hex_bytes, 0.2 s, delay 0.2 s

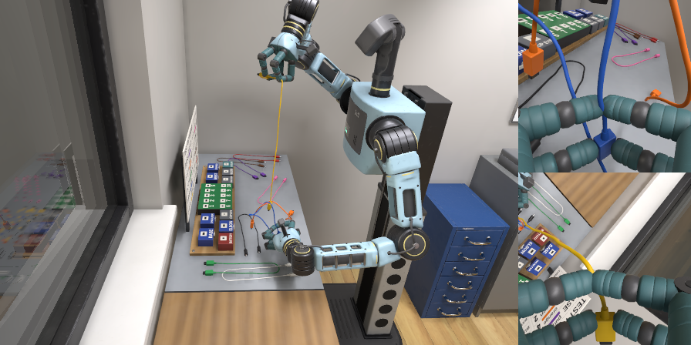R 40 276 1006, -38 81 -44, -48 -58 -66, 0, tips 19 -12 106, 19 -2 106, -19 13 108, -19 -13 109. L 88 774 1019, -28 22 93, 90 -28 34, 0, tips 19 5 109, 19 -7 109, -19 -12 107, -19 13 108. Base. Camera 854, 2 48 88, 100 -4 0

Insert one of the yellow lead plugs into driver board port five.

800800800800800800FFF8008008008008008008008008008008008008717B470C800800800FFF800800800800800800800800800800800800800800800
